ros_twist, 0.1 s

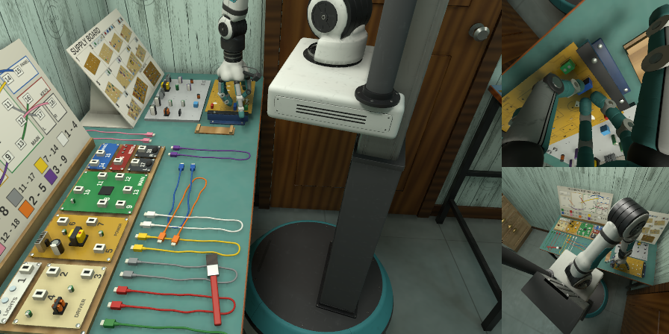R 383 -147 841, 0 0 -100, 96 28 0, 15, tips 0 -16 146, 104 -34 137, 8 13 146, -9 13 146, -97 -32 141. Base. Camera -31 914 1461, 24 -74 -62, -95 -32 1

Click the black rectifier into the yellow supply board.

twist: {linear: {x: 0.145, y: 0.057, z: 0.098}, angular: {x: 0.00, y: 0.00, z: 0.00}}
gripper: {position: 0.018}
thumb: {thumb_x: 0.000, thumb_y: 0.000, thumb_z: 0.000}
index: {index_x: 0.009, index_y: -0.001, index_z: -0.002}
middle: {middle_x: 0.000, middle_y: 0.000, middle_z: 0.000}
ring: {ring_x: 0.000, ring_y: 0.000, ring_z: 0.000}
little: {little_x: -0.018, little_y: -0.006, little_z: -0.014}
cmd_vel: {linear: {x: 0.000, y: 0.000}, angular: {z: 0.00}}
